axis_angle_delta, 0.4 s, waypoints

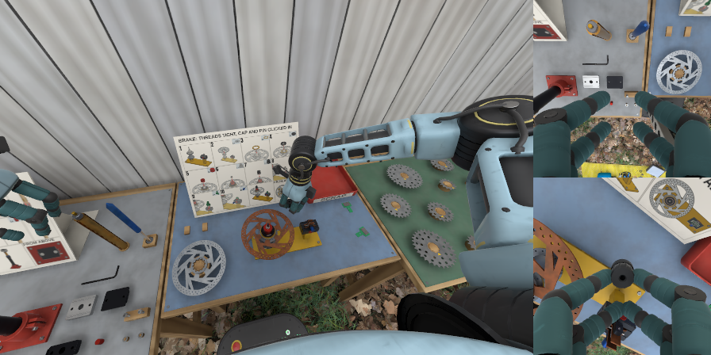R 436 -173 879, 0 0 -100, 58 -82 0, 15, tips 18 -15 131, 19 16 131, -19 7 127, -19 -5 127. L 369 352 1099, 0 0 -100, 0 -100 0, 24, tips 19 20 131, 19 -20 131, -19 -20 131, -19 20 131. Base. Camera 130 -15 1401, 64 -14 -76, -21 -98 0

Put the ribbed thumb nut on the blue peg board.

right position: 1.4 -2.7 -7.2; rotation: 0.00 -0.01 -1.00 35.2; gripper: 0.0; thumb: 0.0 1.6 -0.7; index: 0.0 -2.3 -1.1; middle: 0.0 -1.1 -0.6; ring: 0.0 1.2 -0.6
left position: 0.0 0.0 0.0; rotation: 0.91 -0.42 -0.05 0.1; gripper: 2.4; thumb: 0.0 0.0 0.0; index: 0.0 0.0 0.0; middle: 0.0 0.0 0.0; ring: 0.0 0.0 0.0
base: 0.0 0.0 0.0
